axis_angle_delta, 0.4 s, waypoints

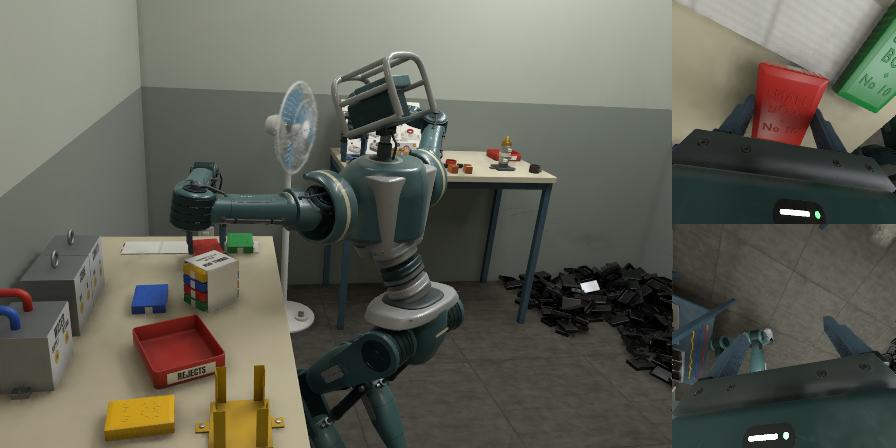R 468 -426 171, 1 0 -100, 1 -100 0, 104. L 356 327 41, -1 -1 -100, -45 -89 1, 73. Base. Camera -800 1175 641, 60 -72 -34, -75 -66 6

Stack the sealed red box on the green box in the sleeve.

right position: 0.0 0.0 -0.1
left position: 1.5 -9.3 3.0; rotation: 0.03 -0.01 -1.00 9.5; gripper: 7.1
base: 0.0 0.0 0.0
